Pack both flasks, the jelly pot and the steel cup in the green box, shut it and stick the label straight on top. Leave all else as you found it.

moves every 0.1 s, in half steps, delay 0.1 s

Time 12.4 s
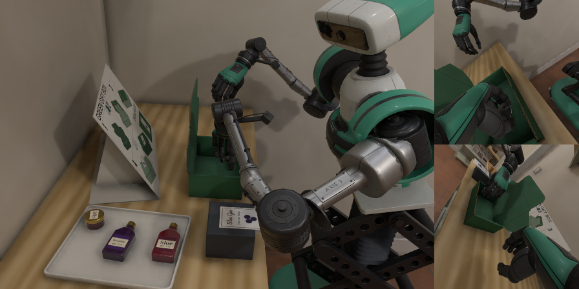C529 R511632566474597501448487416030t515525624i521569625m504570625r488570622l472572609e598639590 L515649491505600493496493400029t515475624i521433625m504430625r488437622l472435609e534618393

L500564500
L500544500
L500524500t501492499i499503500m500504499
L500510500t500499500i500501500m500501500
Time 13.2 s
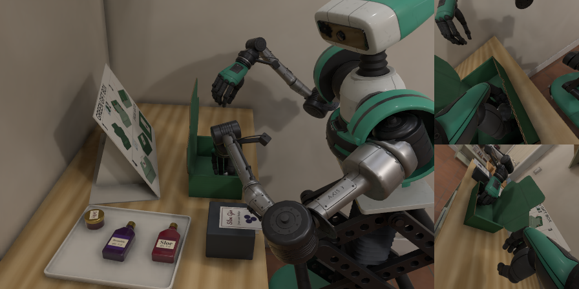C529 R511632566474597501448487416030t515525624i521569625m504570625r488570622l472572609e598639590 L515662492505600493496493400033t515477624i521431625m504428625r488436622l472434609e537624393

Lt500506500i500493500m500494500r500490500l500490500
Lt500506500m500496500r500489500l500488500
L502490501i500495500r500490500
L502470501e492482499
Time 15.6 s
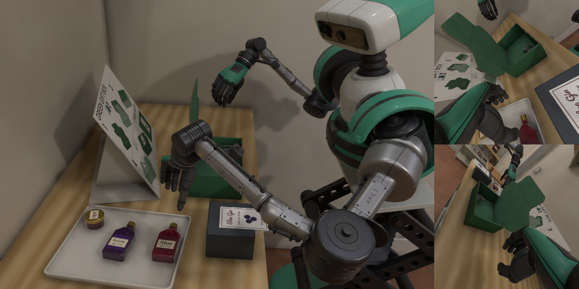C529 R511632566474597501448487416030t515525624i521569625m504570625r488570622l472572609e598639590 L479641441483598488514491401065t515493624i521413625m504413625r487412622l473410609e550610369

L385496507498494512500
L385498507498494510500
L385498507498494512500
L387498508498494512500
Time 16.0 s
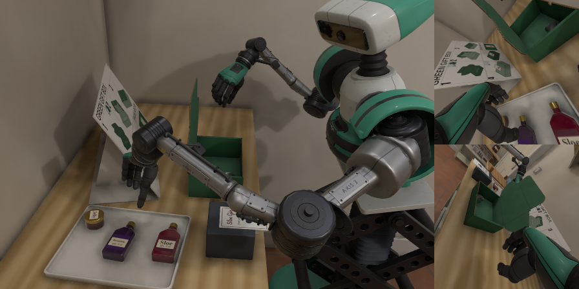C529 R511632566474597501448487416030t515525624i521569625m504570625r488570622l472572609e598639590 L455641442478596486518490402065t515493624i521413625m504413625r487412622l473410609e538609381

L393498508498494512500
L404498506498494510500
L424498504499496508500
L447498504500496506500
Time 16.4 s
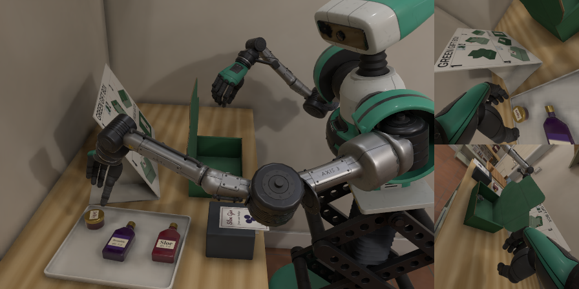C529 R511632566474597501448487416030t515525624i521569625m504570625r488570622l472572609e598639590 L434641443472595484523490403065t515493624i521413625m504413625r487412622l473410609e528606397

L471498504
hold
L497498501499500502500
hold
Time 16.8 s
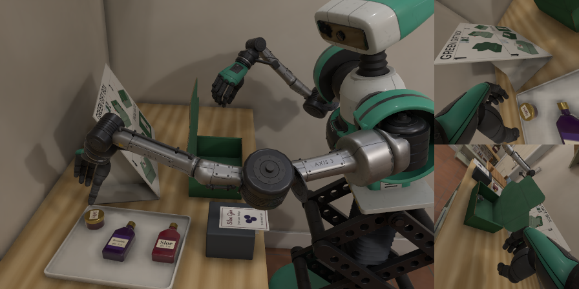C529 R511632566474597501448487416030t515525624i521569625m504570625r488570622l472572609e598639590 L429641443471594484524491403065t515493624i521413625m504413625r487412622l473410609e525603404

hold
L503516499
L504534495
L505554493
L503562492
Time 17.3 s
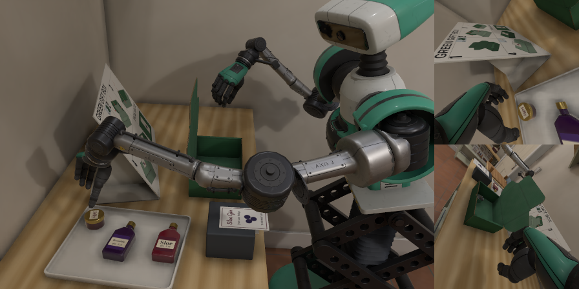C529 R511632566474597501448487416030t515525624i521569625m504570625r488570622l472572609e598639590 L429644443470594483524491403065t515493624i521413625m504413625r487412622l473410609e525604404

L504564495e506522496
L503554499t500497500i500503500m500503500r500503500l500503500
L502538501t500491500i500509500m500508500r500508500l500509500
L500526500t500488500i500512500m500512500r500512500l500512500
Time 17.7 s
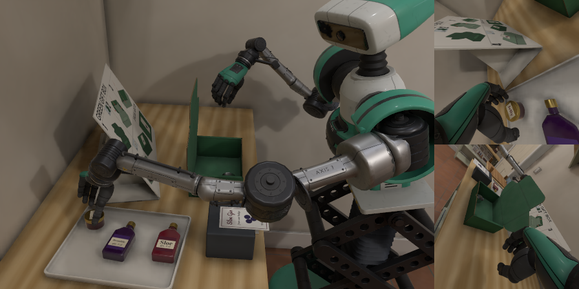C529 R511632566474597501448487416030t515525624i521569625m504570625r488570622l472572609e598639590 L430656442470594483524491403064t515493624i521414625m504414625r488413622l473411609e527609403

Lt500489500i500512500m500512500r500512500l500512500
L500502500t500490500i500505500m500501500r500505500l500505500
Lt500502500i499500500m500501500r500506500l500505500
Lt501494499i500503499m501503499
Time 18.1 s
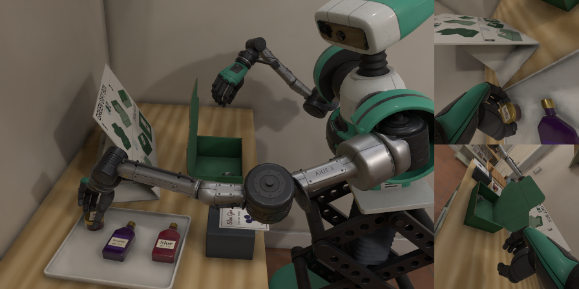C529 R511632566474597501448487416030t515525624i521569625m504570625r488570622l472572609e598639590 L430659442470594484524491403043t515482625i521425626m504424626r488426622l473425609e527610404

Lt502487497i500508498m501506498
Lt502481496i500510498m500506498
hold
L502490501t501481496i499511498m500508498r500502500l500502500
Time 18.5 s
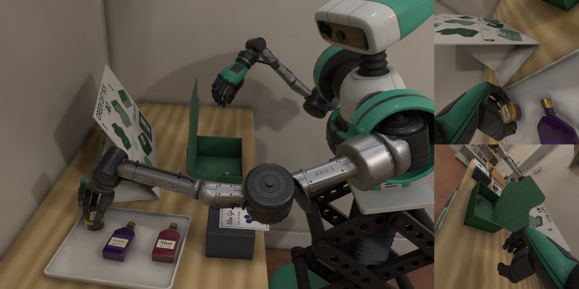C529 R511632566474597501448487416030t515525624i521569625m504570625r488570622l472572609e598639590 L430660442470594483524491403041t515481624i521426625m504424625r488430622l473428609e527610403

L502474501
L511456500
L526442499499504502500
L551444495500506500500
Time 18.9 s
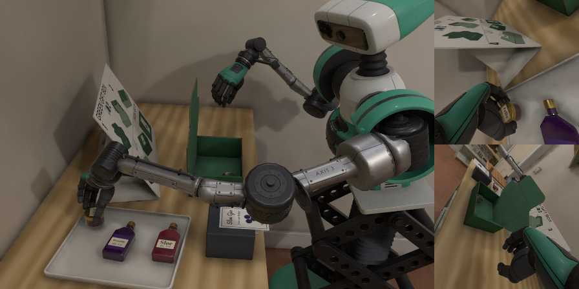C529 R511632566474597501448487416030t515525624i521569625m504570625r488570622l472572609e598639590 L430655442470594484524491403040t515481624i521426625m504425625r488432622l472430609e527609402

L576456496500510500500
L598472495500512500500
L610480495500514500500e555508414
L615484495501514498500e557500419
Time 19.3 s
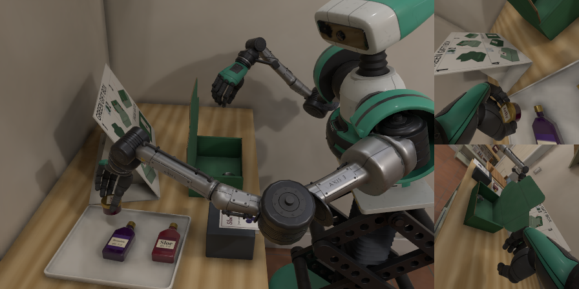C529 R511632566474597501448487416030t515525624i521569625m504570625r488570622l472572609e598639590 L444646442468594485518491402040t515481624i521426625m504425625r488432622l472430609e534611388

L617484496499514497500
L615484495499514497500
L615484495501514498500
L614484497501514498500t500481496m501508499
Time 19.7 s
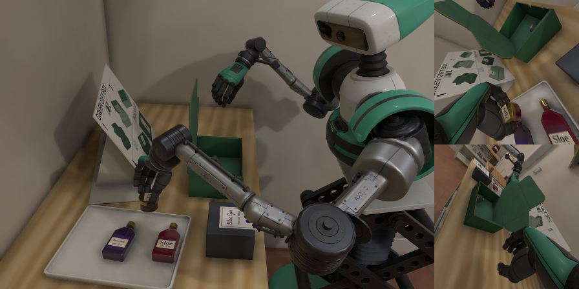C529 R511632566474597501448487416030t515525624i521569625m504570625r488570622l472572609e598639590 L467643441467593487509490401040t515481624i521426625m504425625r488432622l472430609e547611372

L616484497501514498500
L607486505501516498500
L595488513501516498500
L576490530501514498500
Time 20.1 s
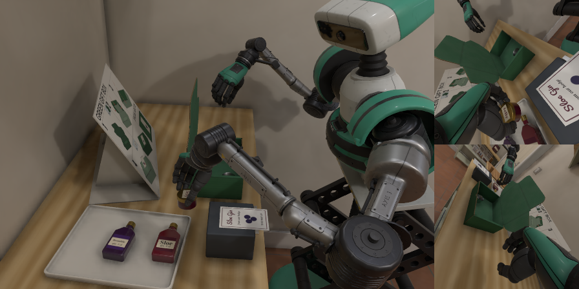C529 R511632566474597501448487416030t515525624i521569625m504570625r488570622l472572609e598639590 L490640441466593491499490400040t515481624i521426625m504425626r488432622l472430609e560607362

L557492548499514497500e492496504
L535494568499514497500
L516496585501514498500
L500500598501514498500
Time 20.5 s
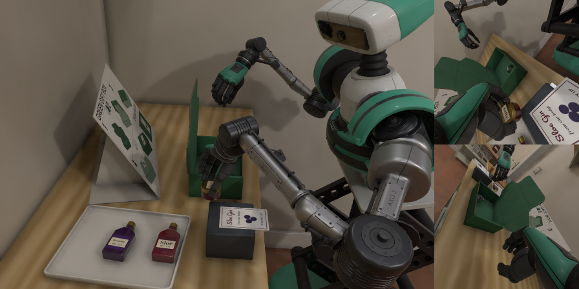C529 R511632566474597501448487416030t515525624i521569625m504570625r488570622l472572609e598639590 L502638450466594494489490401040t515481624i521426625m504425626r488432622l472430609e559607362

L488500609500514500500
L484500613500514500500
L484500613502514501500
L485500605502514501500
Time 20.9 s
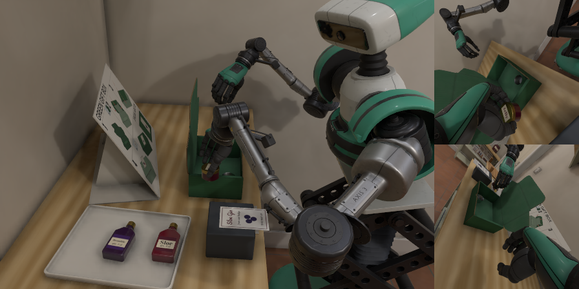C529 R511632566474597501448487416030t515525624i521569625m504570625r488570622l472572609e598639590 L501638471466594497479490403040t515481624i521426625m504425626r488432622l472430609e543613377

L487500593502512501500e450500578
L489500572502510501500
L493498549
L497498525502504501500
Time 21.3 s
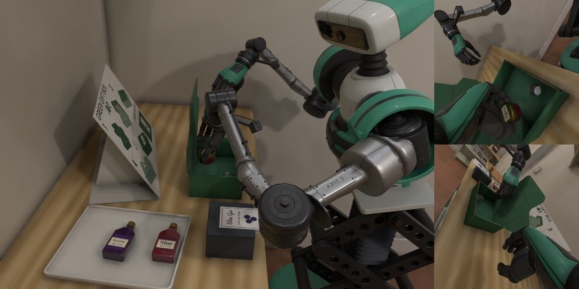C529 R511632566474597501448487416030t515525624i521569625m504570625r488570622l472572609e598639590 L498639490466594500471490405040t514481624i521426625m504425626r488432622l472430609e532614393

L499498508
hold
hold
hold
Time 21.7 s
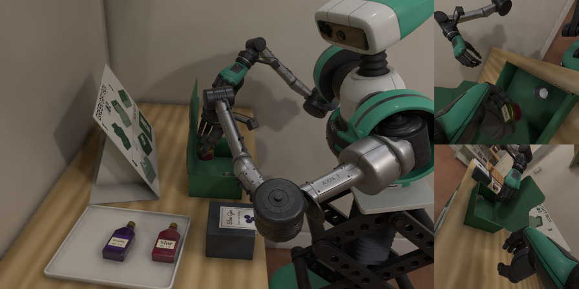C529 R511632566474597501448487416030t515525624i521569625m504570625r488570622l472572609e598639590 L497638494466594502469490405040t514481624i521426625m504425626r488432622l472430609e531614396

L500514500
L500534500
L498560499
L498574499
L498576499499502502500
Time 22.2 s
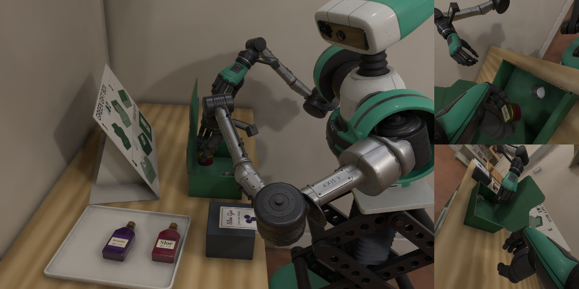C529 R511632566474597501448487416030t515525624i521569625m504570625r488570622l472572609e598639590 L497645494466594502469491405040t514481624i521426625m504425626r488432622l472430609e532617395

L500564500
L500544500
L501528498t501486497i500508499m500506498
L500512500t500495500i500503500m500502500
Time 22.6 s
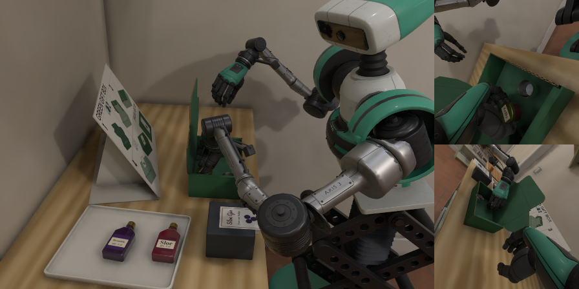C529 R511632566474597501448487416030t515525624i521569625m504570625r488570622l472572609e598639590 L497658494465594502468490406040t514481624i521426625m504425626r488432622l472430609e535622395

L500506500t500501500i500499500m500499500r500499500l500499500
Lt500501500i500499500m500499500r500498500l500498500
Lt500501500i500498500m500498500r500497500l500497500
Lt500502500i500497500m500497500r500497500l500497500
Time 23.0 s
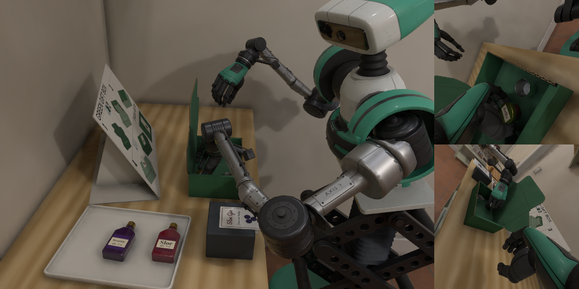C529 R511632566474597501448487416030t515525624i521569625m504570625r488570622l472572609e598639590 L497660494465594502469490406044t514483624i521425625m504423626r488431622l472429609e536623395

Lt500505500i500494500m500495500r500493500l500493500
Li500496500r500489500l500490500
L502494501l500491500
L502472501i500499500m500500499
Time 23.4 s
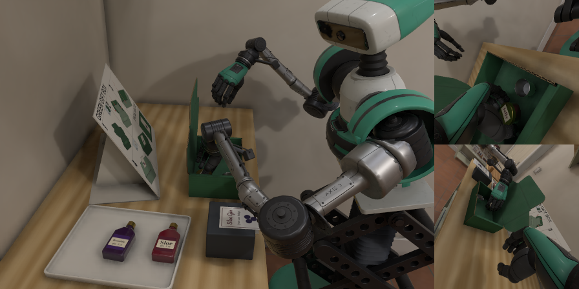C529 R511632566474597501448487416030t515525624i521569625m504570625r488570622l472572609e598639590 L497660494465594502469490406053t514487624i521420625m504419626r488423622l472421609e536623395

L501446498t501502500i500497500m500499499r500497500l500497500
L503420492501496498500t501507500i500492500m500493500r500492500l501495500
L507412481501492498500m500493500
L515424459503482499500t500505500e506466460
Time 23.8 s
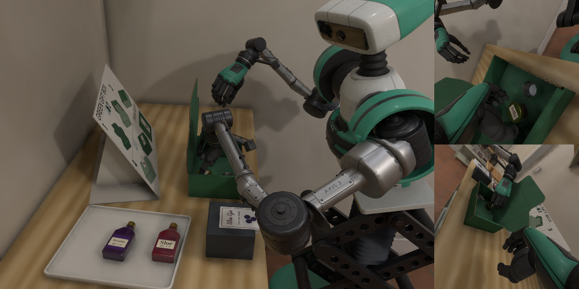C529 R511632566474597501448487416030t515525624i521569625m504570625r488570622l472572609e598639590 L497651493465594502469490405059t515490624i521416625m504416625r487416622l472414609e534620395

L521452431504472499500l500497499
L528478406505462498500
L532494390508456496500
L527502391508452496500
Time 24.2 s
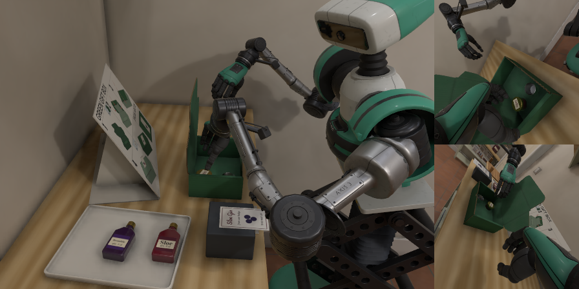C529 R511632566474597501448487416030t515525624i521569625m504570625r488570622l472572609e598639590 L501640481466594498486493401069t515495624i521412625m504411625r487411622l473409609e539615383

L516504397508450496500
L501502409508448496500
L488502417508446495500
L471502428508444495500
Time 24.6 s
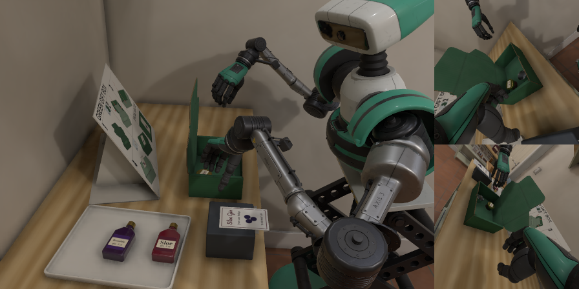C529 R511632566474597501448487416030t515525624i521569625m504570625r488570622l472572609e598639590 L505640459470595493521499402069t515495624i521412625m504411625r487411622l473409608e557611365

L457502436508440495500
L448500443510438497500
L446500444510438497500
L445500446510438497500
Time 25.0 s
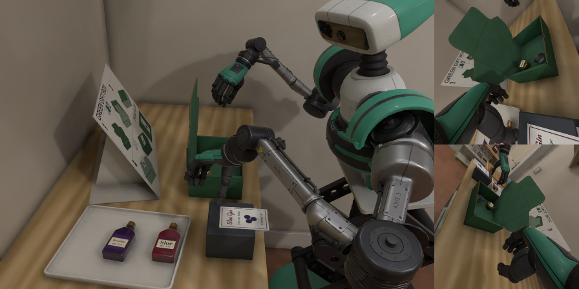C529 R511632566474597501448487416030t515525624i521569625m504570625r488570622l472572609e598639590 L498641446477597488559504419069t515495624i521412625m504411625r487411622l473409608e565607359

L445500446510438497500
L445500446510438497500e487502506
L447502447510440495500
L451500452510444497500
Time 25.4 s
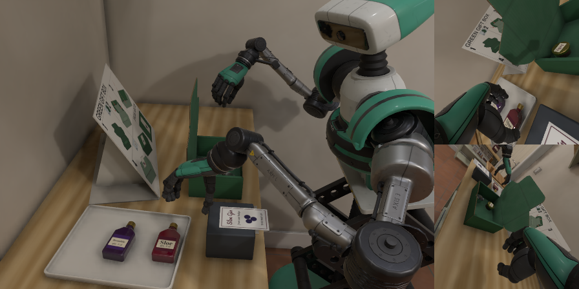C529 R511632566474597501448487416030t515525624i521569625m504570625r488570622l472572609e598639590 L487641434486598487587506452069t515495624i521412625m504411625r487411622l473409608e564608360

L459500460507452498500
L470500470504466499500
L483500481503480499500
L492500493
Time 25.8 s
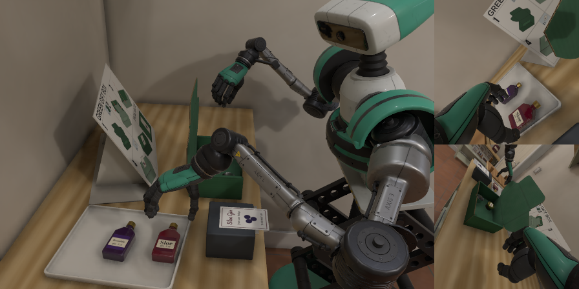C529 R511632566474597501448487416030t515525624i521569625m504570625r488570622l472572609e598639590 L478642426492599489599506484069t515495624i521412625m504411625r487411622l473409608e561609362

hold
hold
L500502500r500501500l500501500
L499514502499500496500
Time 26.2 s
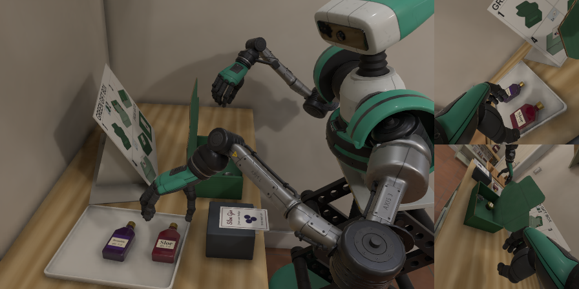C529 R511632566474597501448487416030t515525624i521569625m504570625r488570622l472572609e598639590 L477642425493599489599506487069t515495624i521412625m504411625r487411622l473409608e560610363

L496532505499500491500
L492554510498500487500
L490568509498500487500
L493568508498500489500
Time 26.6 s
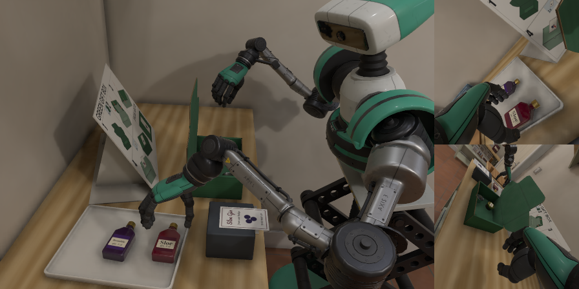C529 R511632566474597501448487416030t515525624i521569625m504570625r488570622l472572609e598639590 L476649426499599488599499487069t515495624i521412625m504411625r488411622l473410608e558612364

L497558503t500497500i500503500m500503500r500502500l500506501
L497540501t500492500i500509500m500508500r500508500l500511501
L500528500t500488500i500513500m500512500r500512500l500514501
Lt500489500i500512500m500512500r500512500l500510500
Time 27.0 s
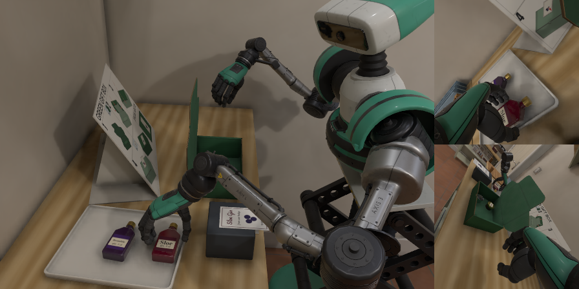C529 R511632566474597501448487416030t515525624i521569625m504570625r488570622l472572609e598639590 L476660427503599487599495488058t515490624i521418625m504417625r488417622l473418609e557616367

Lt500490500i500505500m500505500r500505500l500504500
Lt500498500i500501500m500499500r500501500
Lt501489498i500504499m500501499r500502499
Lt501482497i499509499m500504499
L500500500t501480497i499510499m500505499
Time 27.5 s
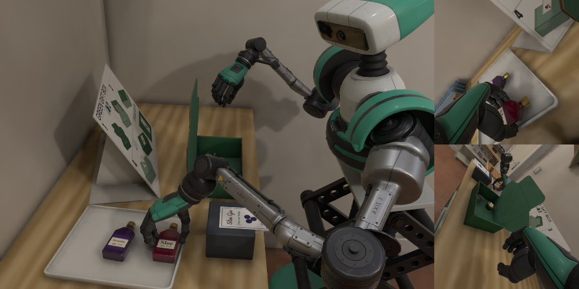C529 R511632566474597501448487416030t515525624i521569625m504570625r488570622l472572609e598639590 L476661427503599487599495488049t515486624i521423625m504422625r487423622l473425609e557617367

L500500500t501479496i500512498m500507498l500501500
L500492500t501479496i500513498m500507499l500503500
L500474500
L506452506500504500500
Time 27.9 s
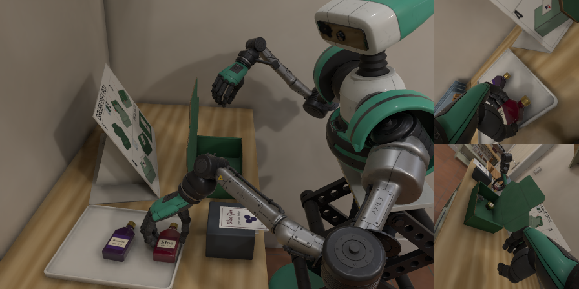C529 R511632566474597501448487416030t515525624i521569625m504570625r488570622l472572609e598639590 L476660427503599487599495487047t516485624i521423625m504423625r487423622l473427609e557617367

L520434516500510500500e496474492
L538428529500520500500
L554430543500530500500
L569440557500540500500
